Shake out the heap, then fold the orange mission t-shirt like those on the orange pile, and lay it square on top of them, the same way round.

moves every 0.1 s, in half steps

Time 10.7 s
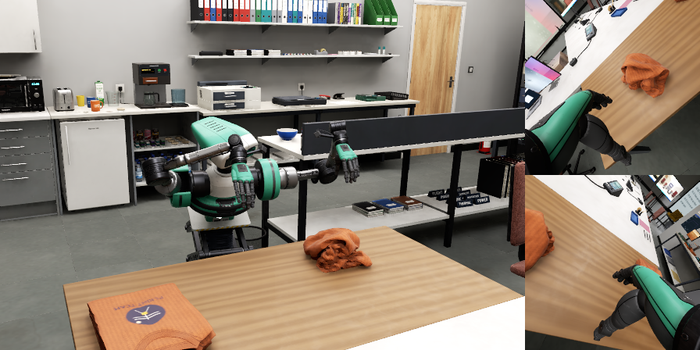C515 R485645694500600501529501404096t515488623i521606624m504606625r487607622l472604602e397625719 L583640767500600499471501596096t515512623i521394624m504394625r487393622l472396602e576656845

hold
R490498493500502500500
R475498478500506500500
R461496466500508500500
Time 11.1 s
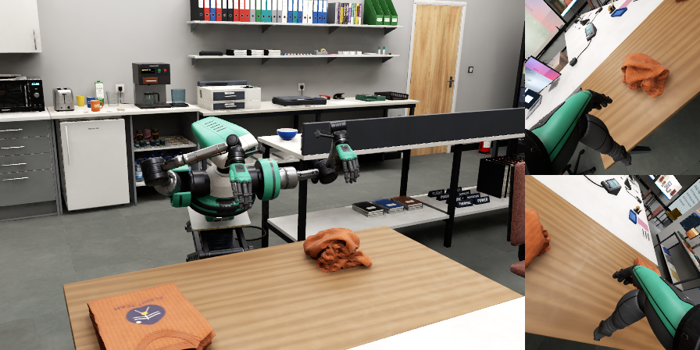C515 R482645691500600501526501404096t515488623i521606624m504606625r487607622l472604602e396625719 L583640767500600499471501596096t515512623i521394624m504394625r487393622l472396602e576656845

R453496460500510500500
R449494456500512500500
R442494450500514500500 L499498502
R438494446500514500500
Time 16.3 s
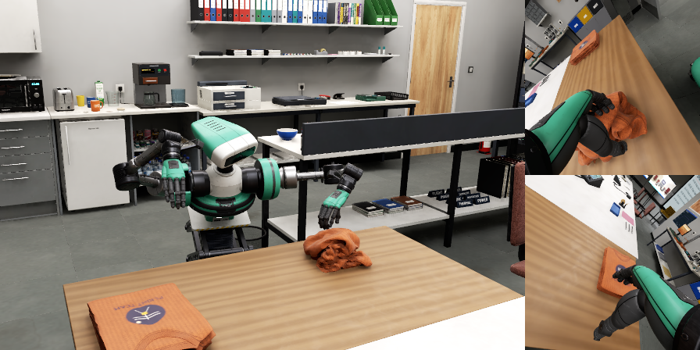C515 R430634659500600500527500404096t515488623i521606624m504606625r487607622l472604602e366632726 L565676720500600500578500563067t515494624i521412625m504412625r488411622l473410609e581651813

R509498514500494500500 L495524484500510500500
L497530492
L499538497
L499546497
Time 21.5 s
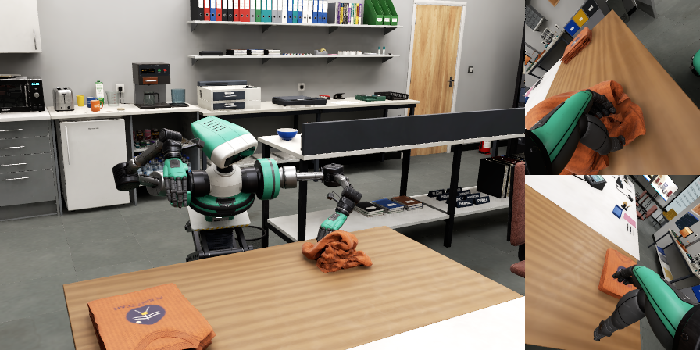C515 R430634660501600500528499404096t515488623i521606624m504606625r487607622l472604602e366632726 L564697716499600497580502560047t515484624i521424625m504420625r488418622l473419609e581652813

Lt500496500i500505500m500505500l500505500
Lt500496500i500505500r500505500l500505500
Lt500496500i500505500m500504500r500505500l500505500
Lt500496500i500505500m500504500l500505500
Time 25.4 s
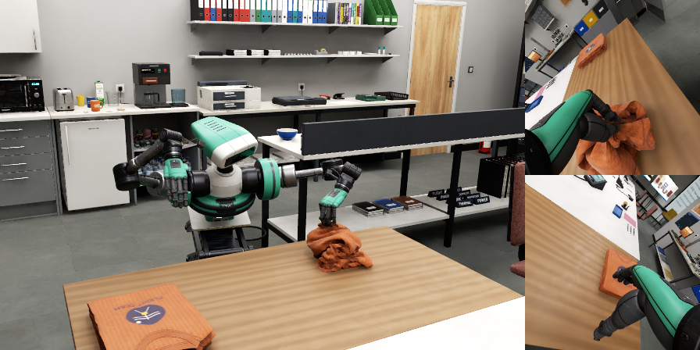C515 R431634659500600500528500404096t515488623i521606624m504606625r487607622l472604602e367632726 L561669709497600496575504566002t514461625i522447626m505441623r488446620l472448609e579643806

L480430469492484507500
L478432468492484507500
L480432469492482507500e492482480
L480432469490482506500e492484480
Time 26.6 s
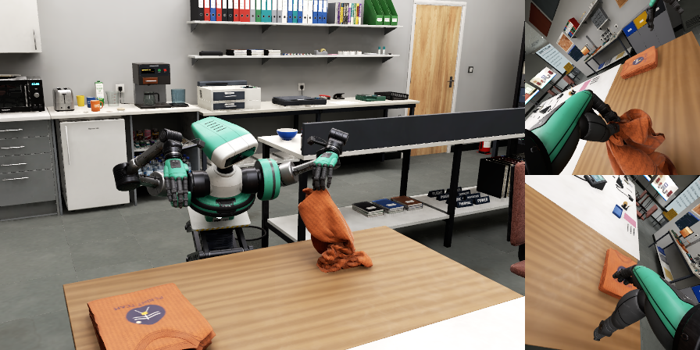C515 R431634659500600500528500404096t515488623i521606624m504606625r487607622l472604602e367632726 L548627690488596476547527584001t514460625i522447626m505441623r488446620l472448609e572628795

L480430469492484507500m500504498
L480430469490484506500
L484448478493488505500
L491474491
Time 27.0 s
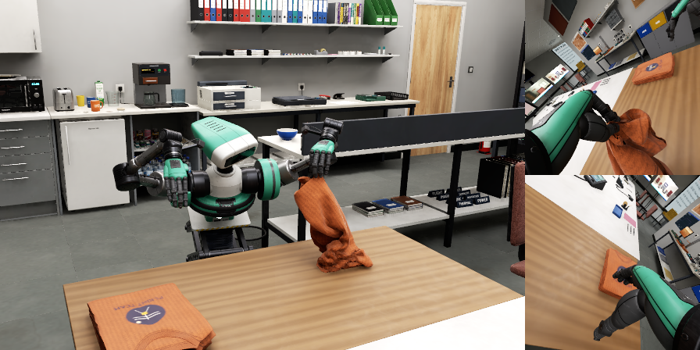C515 R430634659500600500528500404096t515488623i521606624m504606625r487607622l472604602e367632726 L544615684486594471537533587001t514460625i522447627m504441623r488446620l472448609e567622790

hold
L500500500
hold
L499498502498500499500
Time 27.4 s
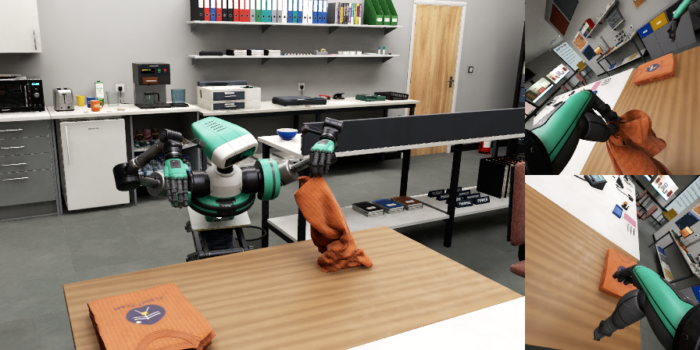C515 R431634659500600500529500404096t515488623i521606624m504606625r487607622l472604602e367632726 L544615684486594470537533587001t514460625i522447627m504441623r488446620l472448609e566622790

R498488504 L498490504
R499474506e500474509 L499474506e497480505
R499456506498500499500e498452517 L498456508498500499500e493458510
R498442508e498438521 L497440510e489442512
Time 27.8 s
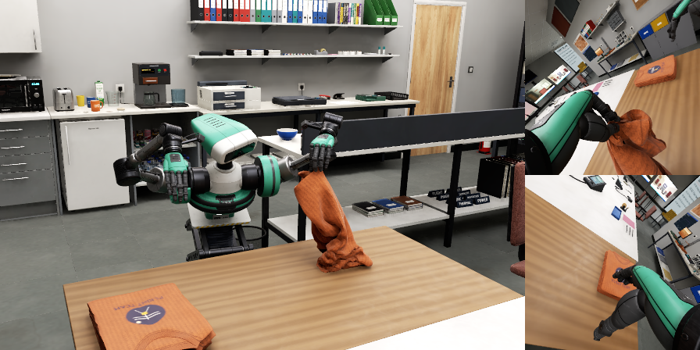C515 R431627660501600499528499404096t515488623i521606624m504606625r487607622l472604602e367627728 L544609685486594469537534586001t514460625i522447627m504441623r488446620l472448609e566618791

R496442507498500499500e502438517 L498440508e485438508
R499442502e505436516 L499442502e483436507
R501448498e505436516 L501448498500498500500e485438508
R501454498e505440516 L500454500e487442507
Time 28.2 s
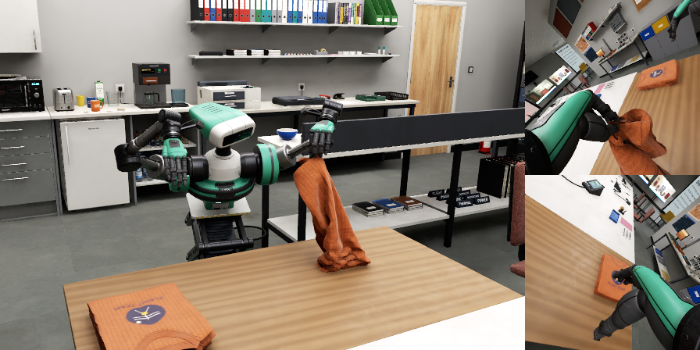C515 R430616661501600499529498404096t515488623i521606624m504606625r487607622l472604602e368614731 L543597686486594469537534586001t514460625i522447627m504441623r488446620l472448609e562605792

R500456500e503444515 L500456500e487446507
R500458500e503444515 L500456500e487446504
R500458500e503446515 L500456500e487448504
R501458498e504448513 L500458500e487450504
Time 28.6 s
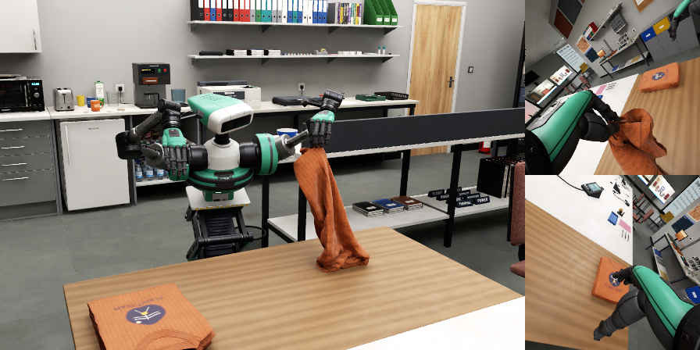C515 R430607661501600499529499404096t515488623i521606624m504606625r487607622l472604602e368602734 L543588686486594469537534587001t514460625i522447627m504441623r488446620l472448609e560594793

R500460500e505450512 L501460498e487452503
R501460498e505448512 L501462498e486450502
R501462498e505450512 L501462498e484452501
R501468498e506456510 L501466498e487460500
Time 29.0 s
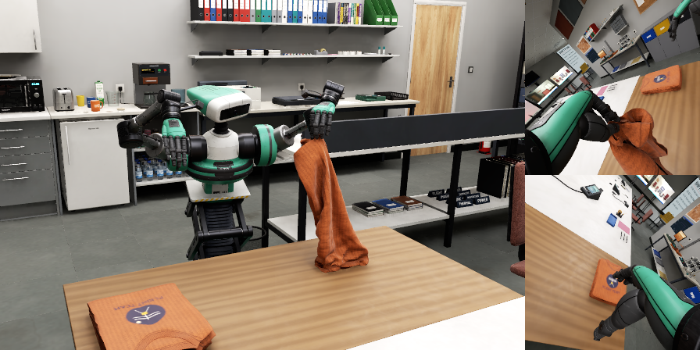C515 R430599660501600499529499404096t515488623i521606624m504606625r487607622l472604602e370592737 L544581685486594469537534586001t514460625i522447627m504441623r488446620l472448609e557584794

R499470497502500501500e505462507 L501470498e488464496
R499472497e505462507 L501472498500500500500e489464499
R501480498e504466506 L502480496e492466498
R501494498e500478504 L499492497502500501500e495478497
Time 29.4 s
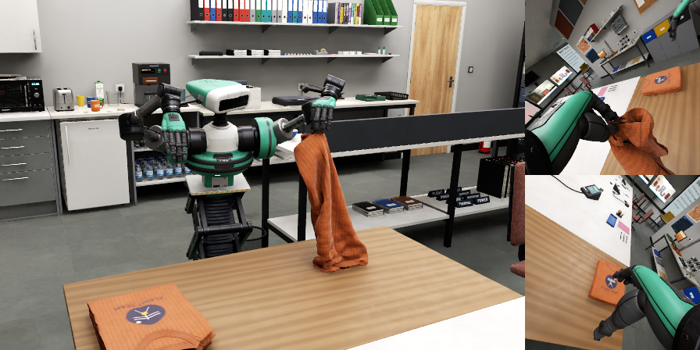C515 R431595660500600500529500404096t515488623i521606624m504606625r487607622l472604602e371584739 L544576684486594469537534587001t514460625i522447627m504440623r488446620l472448609e554577794

L499498497e498490499
hold
hold
R500496500500500500500
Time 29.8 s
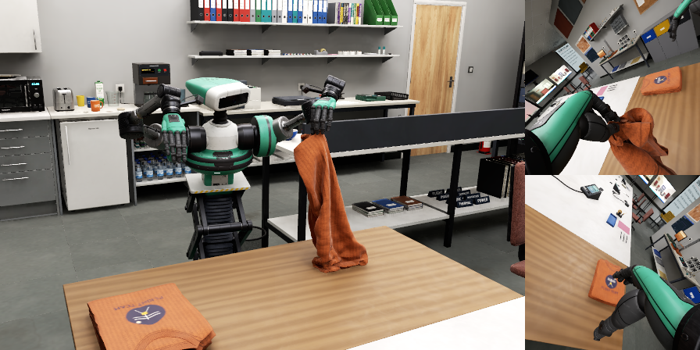C515 R431596659500600500529500404096t515488623i521606624m504606625r487607622l472604602e370583739 L544577684486594470537533587001t514460625i522447627m504440623r488446620l472448609e554576793

hold
hold
hold
hold
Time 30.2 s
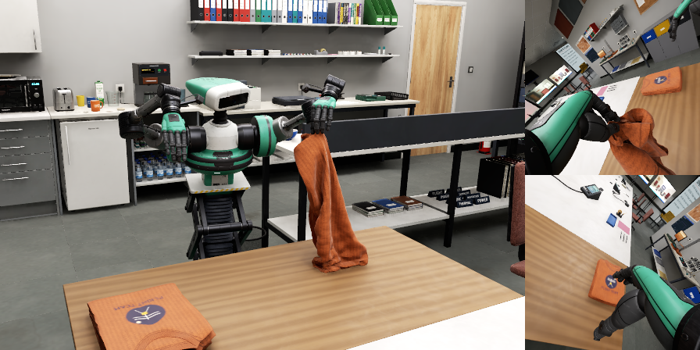C515 R431595659500600500529500404096t515488623i521606624m504606625r487607622l472604602e371583739 L544577684486594470537533587001t514460625i522447627m504440623r488446620l472448609e554576793

hold
hold
hold
hold
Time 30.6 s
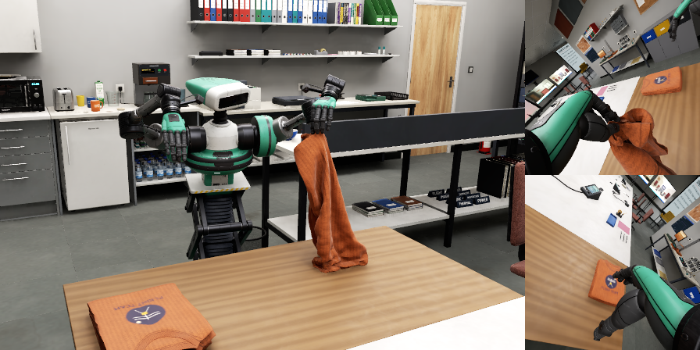C515 R431595659500600500529500404096t515488623i521606624m504606625r487607622l472604602e371583739 L544577684486594470537533587001t514460625i522447627m504440623r488446620l472448609e554576794

hold
hold
hold
hold
hold
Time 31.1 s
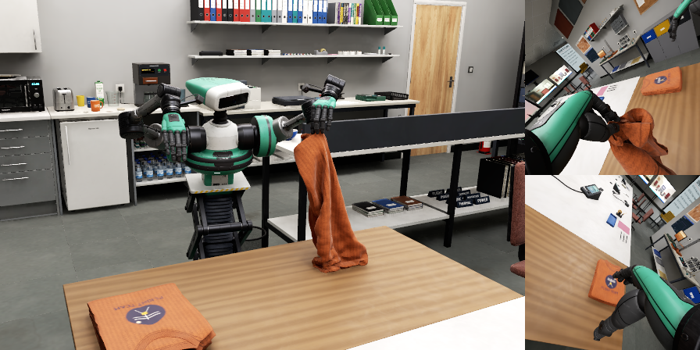C515 R431595659500600500529500404096t515488623i521606624m504606625r487607622l472604602e371583739 L544577684486594470537533587001t514460625i522447627m504440623r488446620l472448609e554576794

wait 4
L495480502493500501500
L490460502485498503500
L486442502479496505500
L482436500477496506500
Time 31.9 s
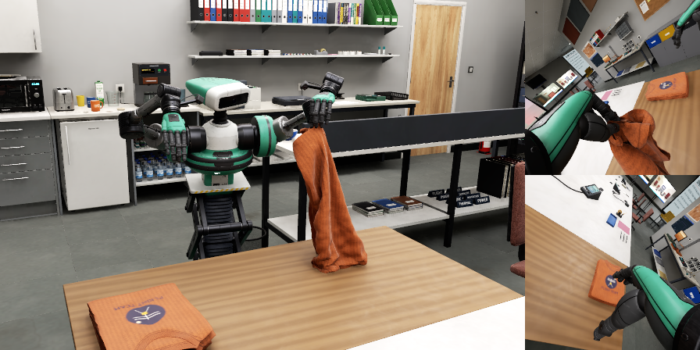C515 R431595659500600500529500404096t515488623i521606624m504606625r487607622l472604602e371583739 L542570684484591462535541584001t514460625i522446627m504440623r488446620l472448609e555575796

L479428498473494509500
L477422497470494510500
L477416497468494510500
L474412498466494509500
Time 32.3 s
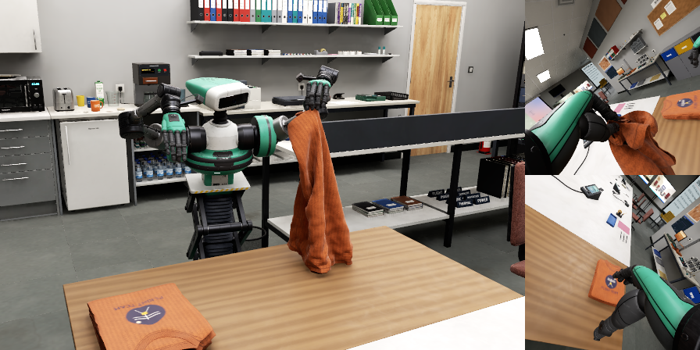C515 R431595659500600500529500404096t515488623i521606624m504606625r487607622l472604602e371583739 L538555682481581444528559576001t514459624i522446627m504440623r488446620l472448609e556573799

L474410498465494511500
R499498502 L472408497463494510500
L474408498463492510500
L472410497465492511500
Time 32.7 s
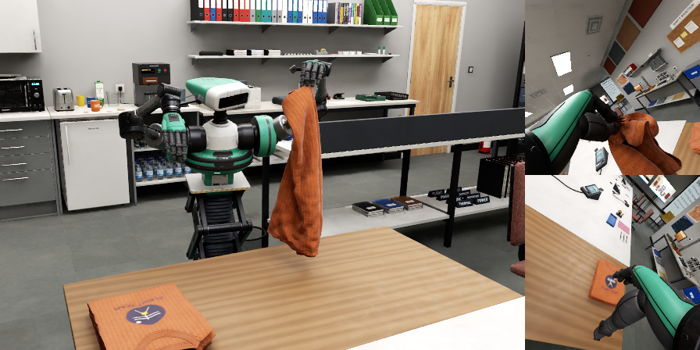C515 R431595659500600500529500404096t515488623i521606624m504606625r487607622l472604602e371583739 L532536681478563426520577560001t514459624i522446627m504440623r488446620l472448609e555570801

L475414496466494509500
L475420496468494510500
L479428496470494510500
L480432499473496509500
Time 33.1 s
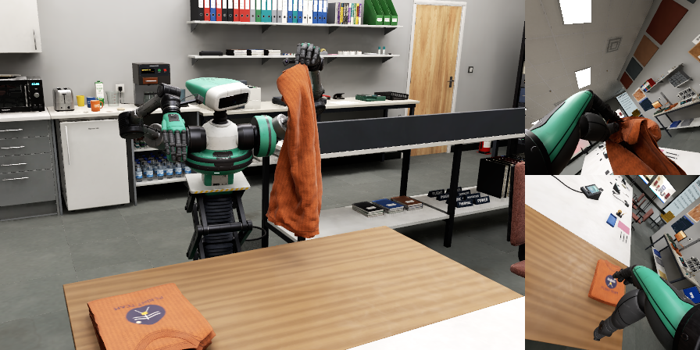C515 R431595659500600500529500404096t515488623i521606624m504606625r487607622l472604602e371583739 L527519680478544413512590542001t514459624i522446627m504440623r488446620l472448609e552567800

L483442498477496506500
L485452499479496505500e488494489
L492472498e494500490
L498488499e498502495
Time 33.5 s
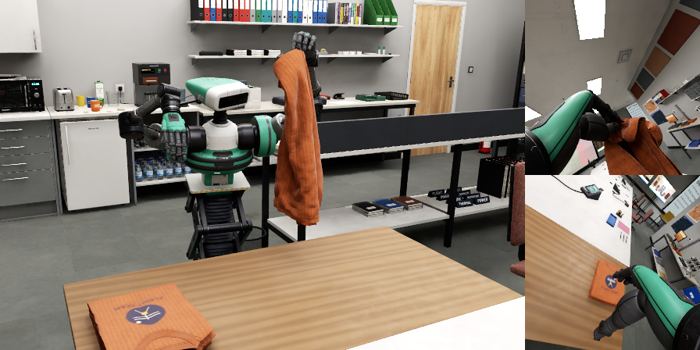C515 R430595659500600500529500404096t515488623i521606624m504606625r487607622l472604602e371583739 L524509679479531407508595530001t514459624i522445627m504440623r488446620l472448609e550566798

Le499502497
hold
hold
hold
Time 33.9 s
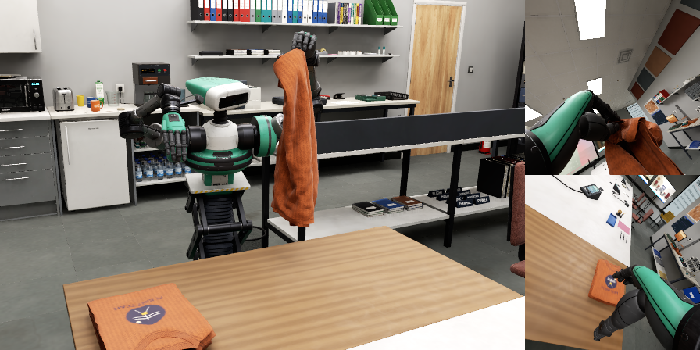C515 R431595659500600500529500404096t515488623i521606624m504606625r487607622l472604602e371583739 L525509679479531407508595530001t514459624i522445627m504440623r488446620l472448609e550566798

R499498502501502498500
R499500502500504496500
R500502500502506492500
R498502499504508488500
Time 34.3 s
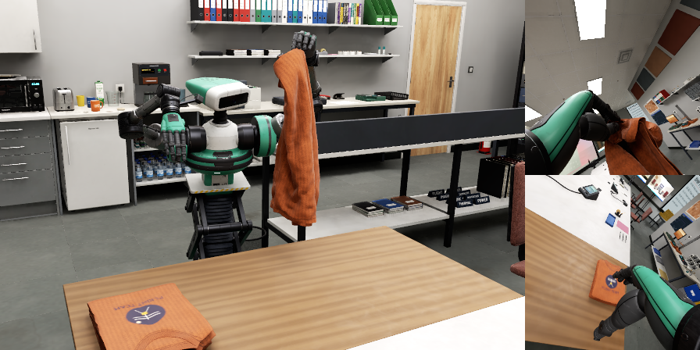C515 R431595659503600500526499404096t515488623i521606624m504606625r487607622l472604602e370583739 L524509679479531407508595530001t514459624i522445627m504440623r488446620l472448609e550566798

R498502499504510484500
R496504498503514481500
R495504497505518478500
R495504497507520472500
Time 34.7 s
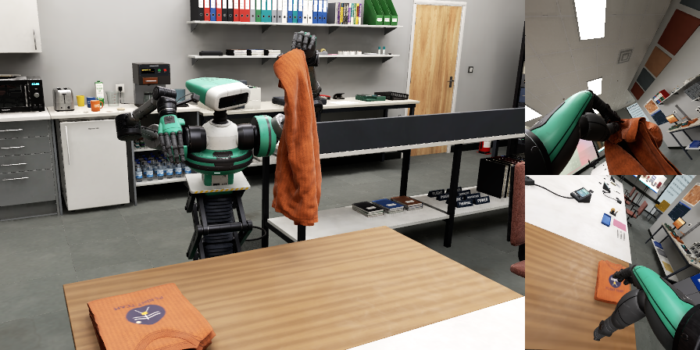C515 R431596659516599502517499401096t515488623i521606624m504606625r487607622l472604602e367585739 L524509679479531407508595530001t514459624i522445627m504440623r488446620l472448609e550566798

R494504499509524469500
R492504498511526465500
R490504497513528462500e471510512
R488502496515530458500
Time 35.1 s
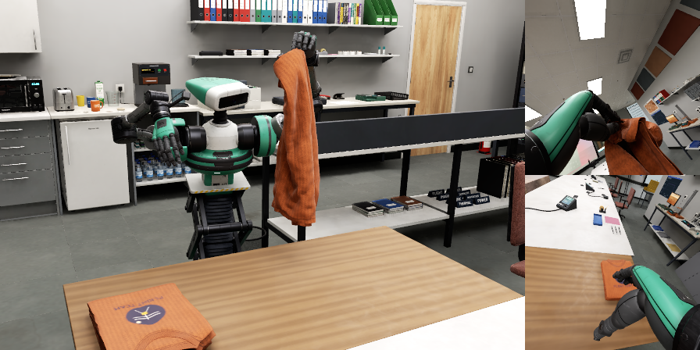C515 R430597658539592504499505400096t515488623i521606624m504606625r487607622l472604602e362588741 L524509679479531407508595530001t514459624i522445627m504440623r488446620l472448609e550566798

R486498497516534456500
R483500498519536454500
R481498497522538448500
R476496494524540445500
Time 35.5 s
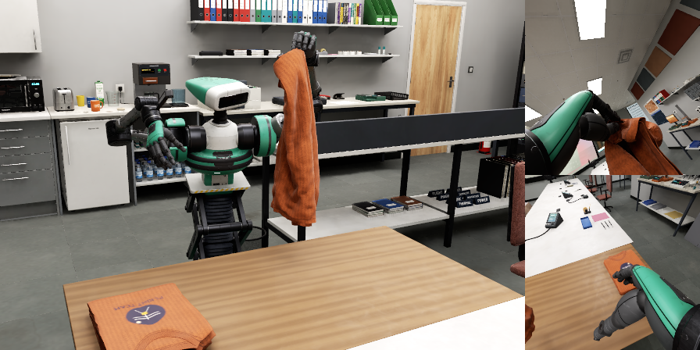C515 R428596657567574501478521405096t515488623i521606624m504606625r487607622l472604602e356592744 L524509679479531407508595530001t514459624i522445627m504440623r488446620l472448609e550566798

R471494496526542441500
R466494496528544440500e459520531
R462492499532546438500
R460490500537546433500
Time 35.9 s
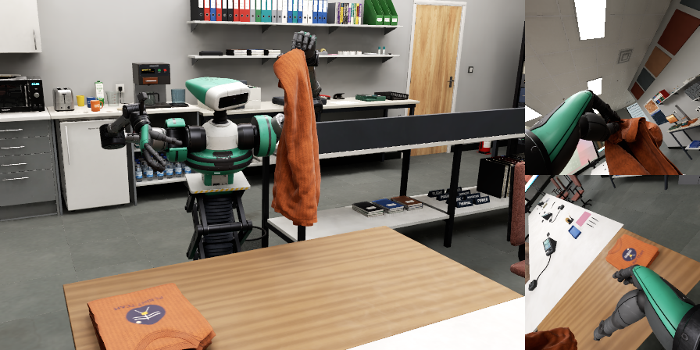C515 R423594656590542487465550421096t515488623i521606624m504606625r487607622l472604602e348597749 L524509679479531407508595530001t514459624i522445627m504440623r488446620l472448609e550566798

R454492501540546431500
R447496502544544428500
R443500507548544424500
R439504514555542420500e462532548
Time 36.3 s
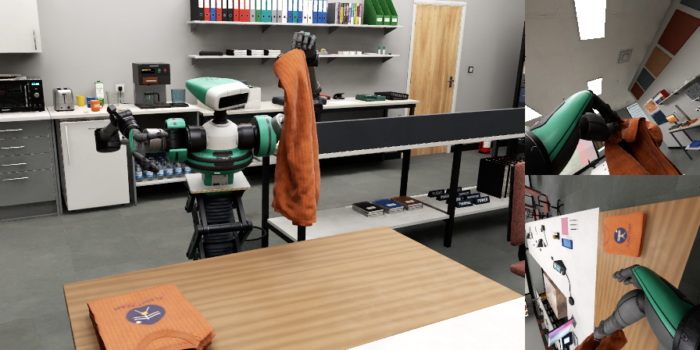C515 R413591655593502463479585451096t515488623i521606624m504606625r487607622l472604602e340602757 L524509679479531407508595530001t514459624i522445627m504440623r488446620l472448609e550566798

R437506522560540418500e464534549 Le501504498
R437506526562538419500e467528551
R440502530561534426500e467516555
R448500536558528435500
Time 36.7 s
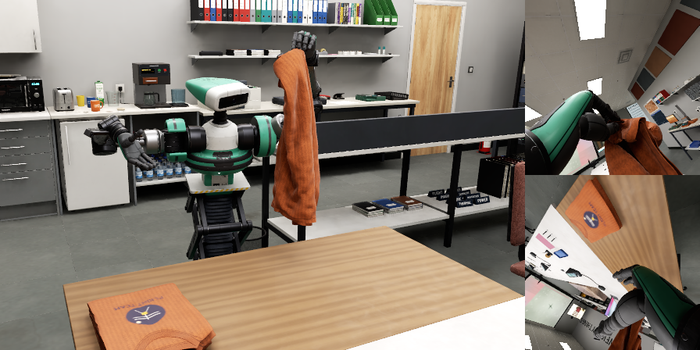C515 R399592659571477434523597491096t515488623i521606624m504606625r487607622l472604602e333607767 L524509679479531407508595530001t514459624i522445627m504440623r488446620l472448609e550567798

R461496536549520449500
R481496533539510464500
R498496530528500476500
R507494530522492484500e497492510
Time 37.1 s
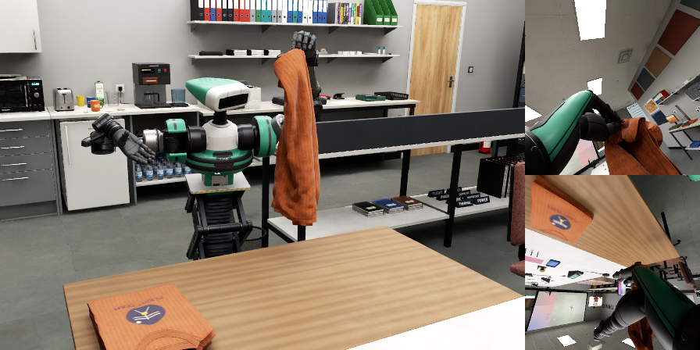C515 R394591665558480421550586515096t515488623i521606624m504606625r487607622l472604602e330608774 L524509679479531407508595530001t514459624i522445627m504440623r488446620l472448609e550567798

R510492530519490489500e496494507
R506492528520492488500e498496504
R494496521527500482500e498502504
R473492509537510476500e498500504
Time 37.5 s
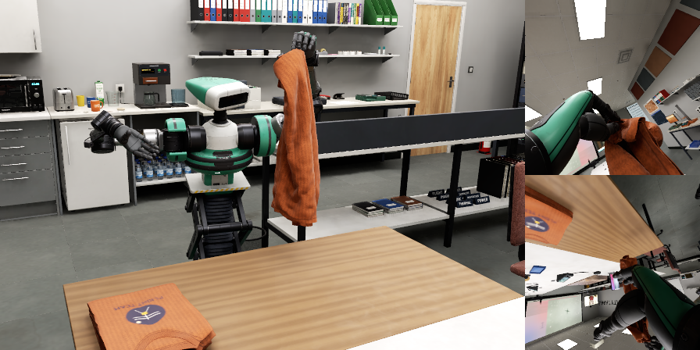C515 R395590671559486421557577529096t515488623i521606624m504606625r487607622l472604602e329607775 L524509679479531407508595530001t514459624i522445627m504440623r488446620l472448609e550566798

R454490499549518471500e500498500
R448488491556524466500e501498494
R454484490557524464500e504498488
R468480488554524465500e509500482
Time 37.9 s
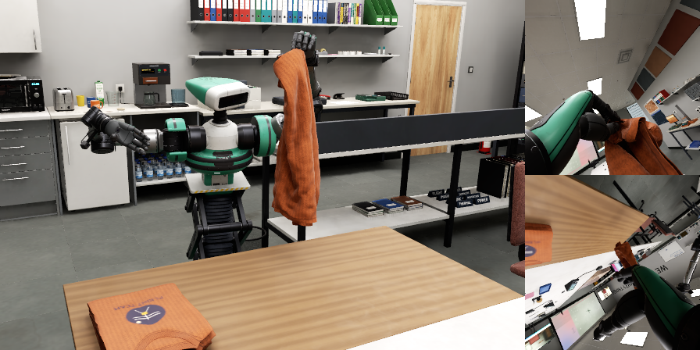C515 R385589669545506411577548542096t515488623i521606624m504606625r487607622l472604602e329607774 L524509679479531407508595530001t514459624i522445627m504440623r488446620l472448609e550566798

R484474487552522464500e508386524 Le498502499
R500472487550518465500e515354532 Le498502499
R506460488554518460500e510448485
R509450487567524453500e515454476
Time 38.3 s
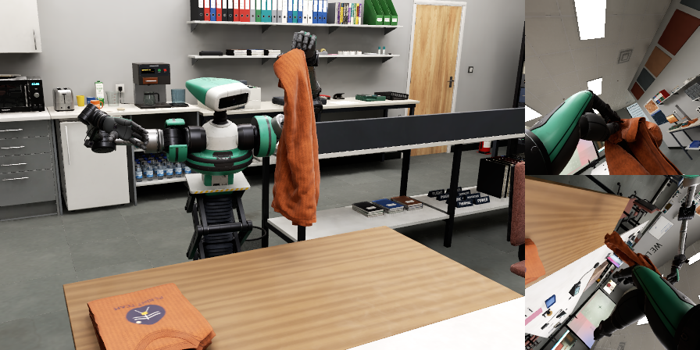C515 R386587667542521411586524546096t515488623i521606624m504606625r487607622l472604602e331604770 L524509679479531407508595530001t514459624i522445627m504440623r488446620l472448609e550566798

R519448485572524452500e522468462
R541462485560512461500e531492448 Le500496504
R558486483548504468500e544340520 Le500494504
R569484484550502467500e545328526
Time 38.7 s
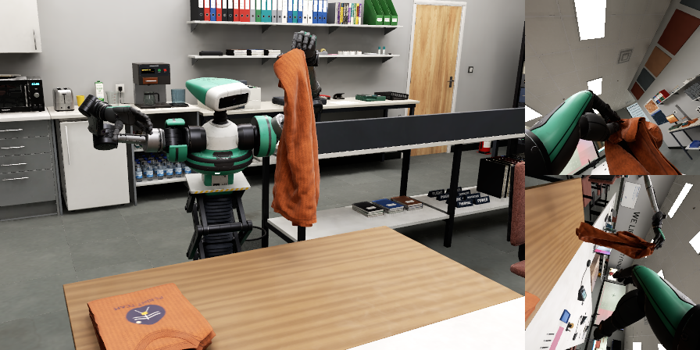C515 R394581664543545422590483539096t515488623i521606624m504606625r487607622l472604602e337599762 L524508679479531407508595530001t514459624i522445627m504440623r488446620l472448609e550566798

R568480486559508463500e536382505
R562470485574516457500e535426484
R568468486576516458500e559380499
R582500490564504468500e559414485
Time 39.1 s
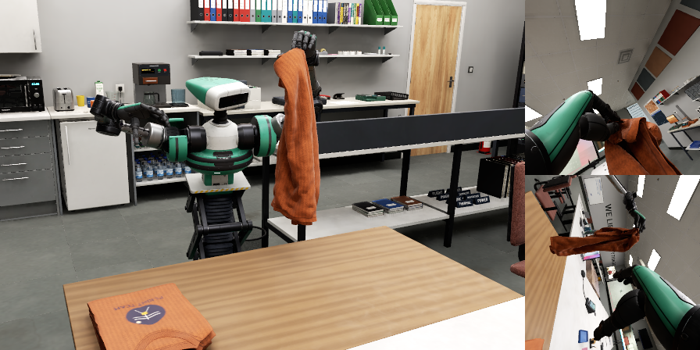C515 R410579663553562442583450524096t515488623i521606624m504606625r487607622l472604602e344582759 L524509679479531407508595530001t514459624i522445627m504440623r488446620l472448609e550566798

R581502492554500474500e554446478
R581506492551496475500e543488464
R574510495546494476500e534508461
R568506499542494479500e531508466
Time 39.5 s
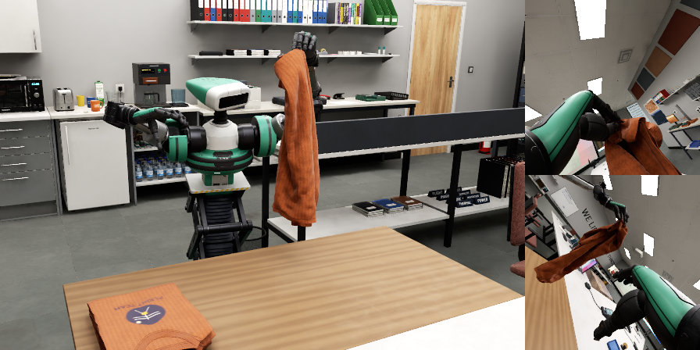C515 R426580662565568466573432504096t515488623i521606624m504606625r487607622l472604602e354576754 L525509679479531407508595530001t514459624i522445627m504440623r488446620l472448609e550566798

R560506502539496482500e526510471
R555506503535496484500
R548506502532496485500
R542506501527496487500
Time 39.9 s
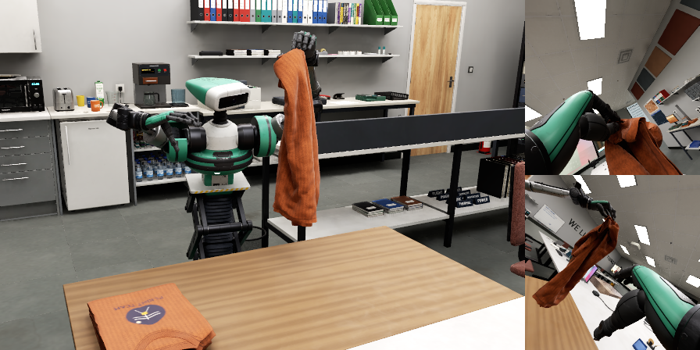C515 R438581663573566486565425487096t515488623i521606624m504606625r487607622l472604602e359577748 L524509679479531407508595530001t514459624i522445627m504440623r488446620l472448609e550566798

R533504501522496489500
R524504501518496491500
R518502500514498494500
R511500501
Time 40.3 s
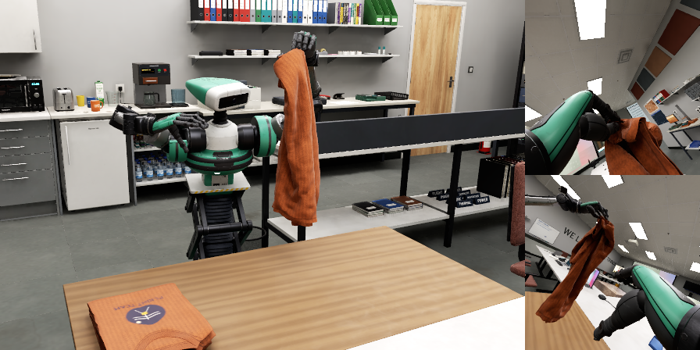C515 R444582664578563497561424478096t515488623i521606624m504606625r487607622l472604602e362578746 L524509679479531407508595530001t514459624i522445627m504440623r488446620l472448609e550566798

R505500503503500499500
hold
hold
R500498500
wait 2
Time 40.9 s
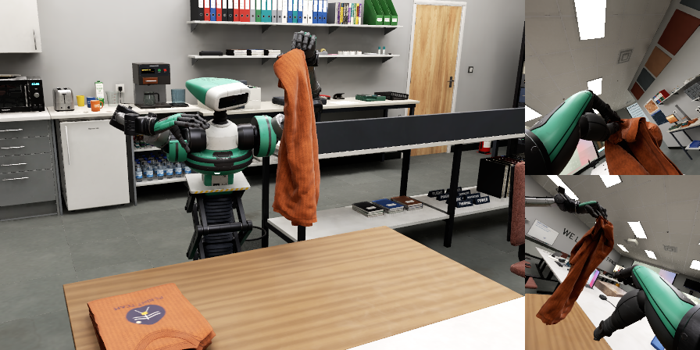C515 R445582664578562497560424477096t515488623i521606624m504606625r487607622l472604602e363578745 L524509679479531407508595530001t514459624i522445627m504440623r488446620l472448609e550566798

R506508505505504496500t500502501i500498501m500497500r500497500l500498501
R514518512508508493500t500508501i500492501m500492500r500492500l500494503e472520506
R519526516514510491500t500511501i500489501m500488500r500488500l500492504e464530509
R519526519514512489500t500507500i500495500m500495500r500495500e461536509
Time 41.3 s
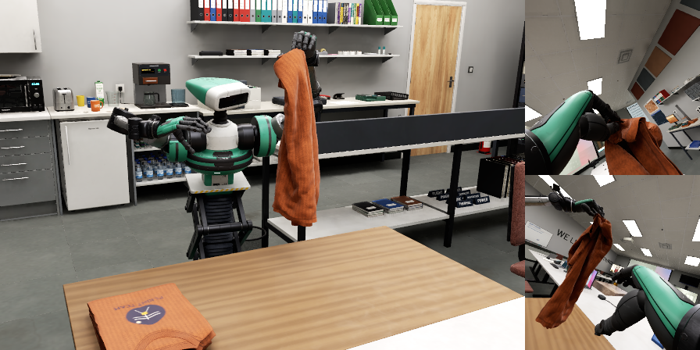C515 R447585666580560497556423470087t515496624i521597626m504598625r488598622l472599605e358581746 L524509679479531407508595530001t514459624i522445627m504440623r488446620l472448609e550566798

R523530521515514488500t500504500i500496500m500495500r500496500l500496502e463536510
R525530522515514488500t500508501i500496500e466538509
R529534522518516487500t500501500i500498500m500498500
R531536523520516488500m500499500r500499500
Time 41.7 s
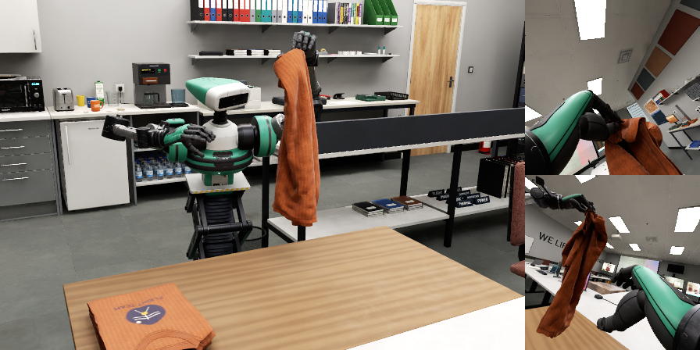C515 R452591669585553495546423456075t515503625i521592625m504594625r488595622l472595607e352589748 L524509679479531407508595530001t514459624i522445627m504440623r488446620l472448609e550566798

R532540525521518486500
R534542526521518486500t500499500
R532540525521518486500
R530536524519516485500
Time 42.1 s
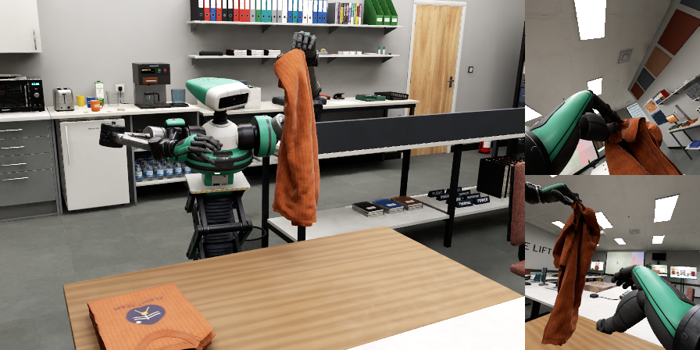C515 R459598674589545491532426440078t515500624i521593625m504593625r488594622l472595607e348597749 L524509679479531407508595530001t514459624i522445627m504440623r488446620l472448609e550566798

R528534524517514489500
R526530520514512489500
R522524518512510490500
R519524516511510492500
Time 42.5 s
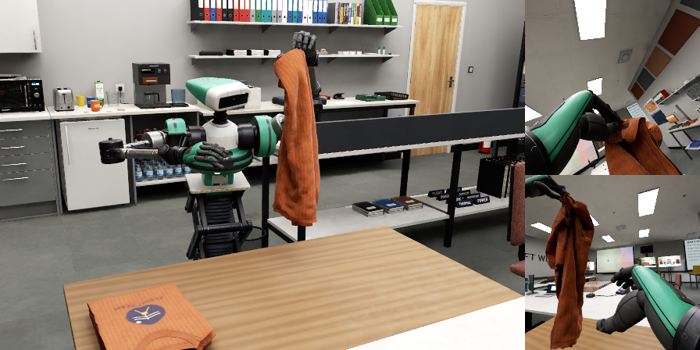C515 R465605678591540487520432430078t515500624i521593625m504593625r488594622l472595607e347614748 L524509679479531407508595530001t514459624i522445627m504440623r488446620l472448609e550566798

R520524517514512491500
R528532524518516487500e532610503
R535542527523520482500e546622508
R539546529523522481500e558624514
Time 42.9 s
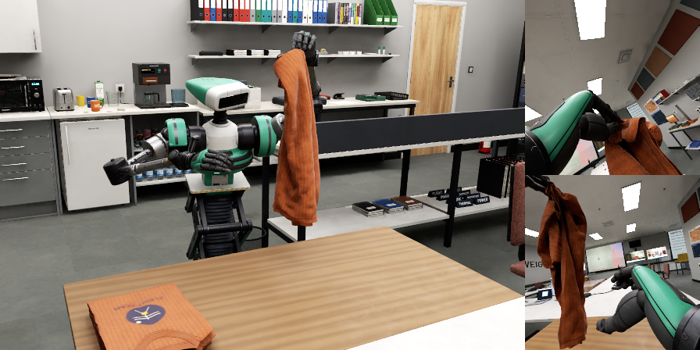C515 R470611683592535482507440421078t515500624i521593625m504593625r488594622l472595607e353635748 L524509679479531407508595530001t514459624i522445627m504440623r488446620l472448609e550566798

R541548530525524481500e569616520
R541546530525524481500e574606527
R540546532525522481500e578596531
R540546532523520481500e578586536
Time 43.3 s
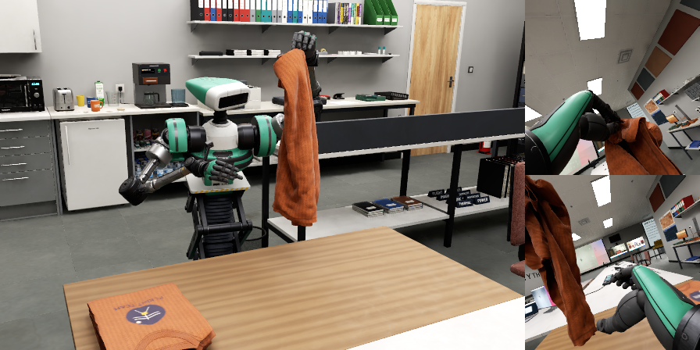C515 R478620688592527472486455412078t515500624i521593625m504593625r488594622l472595607e367657754 L524509679479531407508595530001t514459624i522445627m504440623r488446620l472448609e550566798

R540544532523520482500
R541542530522520484500 L499498502
R539542529522520484500
R535540527521518486500
